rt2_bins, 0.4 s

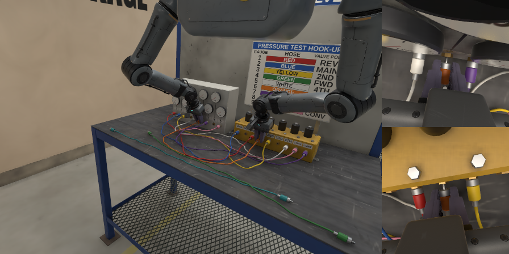R 404 52 57, 33 7 -94, 6 -100 -5, 16. L 381 421 59, 52 4 -85, 7 -100 0, 16. Base. Camera -564 -329 492, 70 61 -37, 67 -74 5

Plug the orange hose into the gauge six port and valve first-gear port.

0 141 129 128 128 128 128 255 142 129 129 128 128 128 255 128 128 128
